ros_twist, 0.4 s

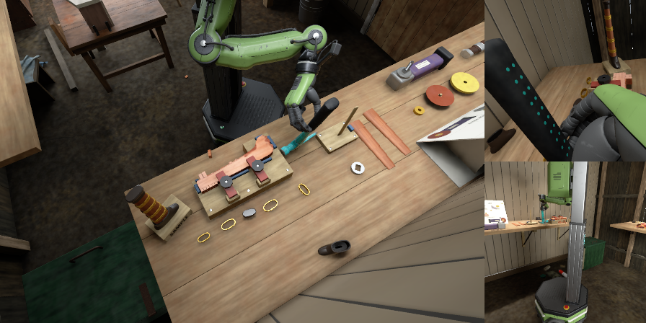R 400 -518 1002, 64 -40 -66, -58 -81 -7, 25, tips 15 24 124, 23 63 125, 6 64 126, -10 43 56. Base. Camera 365 -970 1623, -16 40 -90, 94 35 -1

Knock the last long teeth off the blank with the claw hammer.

twist: {linear: {x: -0.053, y: 0.040, z: 0.006}, angular: {x: -0.02, y: 0.02, z: 0.03}}
gripper: {position: 0.010}
thumb: {thumb_x: 0.000, thumb_y: 0.000, thumb_z: 0.000}
index: {index_x: 0.000, index_y: 0.000, index_z: 0.000}
middle: {middle_x: 0.000, middle_y: 0.000, middle_z: 0.000}
ring: {ring_x: 0.000, ring_y: 0.000, ring_z: 0.000}
cmd_vel: {linear: {x: 0.000, y: 0.000}, angular: {z: 0.000}}
